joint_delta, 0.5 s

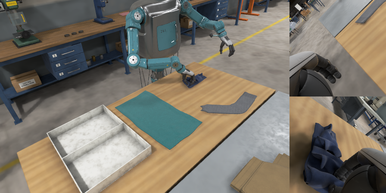R joints 30 30 -54 99 45 -54 -12, 414 -71 819, 0 1 -100, 51 86 1, 3, tips 17 42 121, 20 59 124, 4 61 124. L joints 11 54 -16 119 34 -69 35, 447 335 931, 0 0 -100, -100 0 0, 60, tips 15 -9 125, 21 -84 126, 4 -84 126. Torso joints 371. Base. Camera 1220 -1058 1594, -67 48 -57, 63 77 -8

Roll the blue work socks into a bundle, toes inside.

R506487496484497498499497t503529485i500479490m501488495 L502499499499500499499501t500500500i500500500m500500500 B500500500
